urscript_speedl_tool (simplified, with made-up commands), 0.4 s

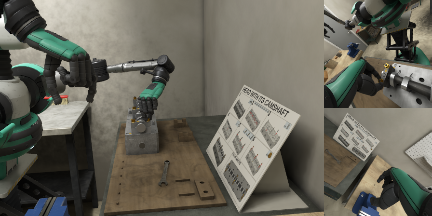R -181 126 588, 0 100 0, 100 0 7, 30, tips 15 16 125, 15 78 126, 6 44 74, -10 40 66, -22 39 59. L -70 332 1118, -3 100 -5, 59 6 81, 2, tips 15 -34 124, 16 -57 126, 7 -45 63, -10 -43 56, -22 -42 51. Base. Camera 1341, -1 26 97, 100 5 0

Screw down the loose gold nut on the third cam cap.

right: speedl(in_tool([0.000, 0.000, 0.000, 0.00, 0.00, 0.00]), a=5)
right: rq_move(174)
right: set_thumb([0.000, 0.000, 0.000])
right: set_index([0.000, 0.000, 0.000])
right: set_middle([0.000, 0.000, 0.000])
right: set_ring([0.000, 0.000, 0.000])
right: set_little([0.000, 0.000, 0.000])
left: speedl(in_tool([0.001, 0.000, -0.002, -0.01, -0.03, -0.84]), a=5)
left: rq_move(254)
left: set_thumb([-0.002, 0.031, 0.009])
left: set_index([-0.005, -0.035, 0.012])
left: set_middle([0.000, 0.000, 0.000])
left: set_ring([0.000, 0.000, 0.000])
left: set_little([0.000, 0.000, 0.000])
set_base([0.000, 0.000, 0.000])
